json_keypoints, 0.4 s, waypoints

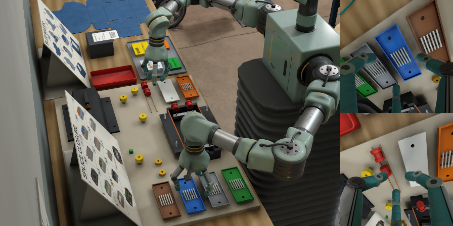R 485 -292 92, 11 13 -98, -67 74 3, 40, tips 0 -28 146, 25 14 147, -24 14 147. L 502 285 78, 0 0 -100, 100 0 0, 90, tips 0 53 147, 46 -26 146, -46 -26 146. Base. Camera 851 1388 1291, -19 -76 -62, -96 26 -2
{"right": {"points": [471.8, -308.3, 209.9, 505.1, -314.4, 91.0, 464.9, -270.0, 92.5], "thumb": [0.0, -27.8, 146.3], "index": [24.6, 14.0, 146.6], "middle": [-24.3, 13.6, 146.5]}, "left": {"points": [502.2, 285.2, 198.3, 556.8, 285.3, 78.1, 446.9, 285.1, 78.5], "thumb": [0.0, 52.9, 146.5], "index": [46.0, -26.5, 146.5], "middle": [-45.7, -26.5, 146.5]}, "base": [0.0, 0.0, 0.000]}

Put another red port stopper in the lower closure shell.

{"right": {"points": [483.9, -342.6, 192.2, 512.0, -371.9, 75.1, 510.0, -309.8, 75.5], "thumb": [0.0, -27.9, 146.4], "index": [25.5, 15.0, 146.6], "middle": [-25.2, 14.6, 146.5]}, "left": {"points": [502.4, 285.6, 198.2, 557.1, 285.6, 78.0, 446.7, 285.4, 78.4], "thumb": [0.0, 52.5, 146.5], "index": [45.9, -26.0, 146.4], "middle": [-46.0, -26.7, 146.5]}}
